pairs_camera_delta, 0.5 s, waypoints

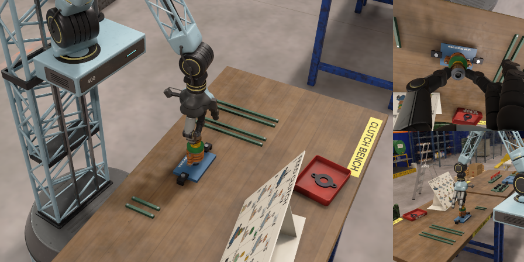R -2 6 1713, -1 75 66, 37 -61 70, 26, tips 0 -27 176, 30 103 173, 0 23 177, -30 103 172. Base. Camera 1256, 1 -76 -65

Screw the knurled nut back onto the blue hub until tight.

position x=+2 y=+0 z=-1 rotation rx=-0.9 ry=+43.5 rz=+37.1 grip=-15 thumb thumb_x=+0 thumb_y=+22 thumb_z=-9 index index_x=+0 index_y=-6 index_z=+2 middle middle_x=+0 middle_y=-29 middle_z=-13 ring ring_x=+0 ring_y=-9 ring_z=+4 | base forward=+0 left=+0 turn_left=+0.0
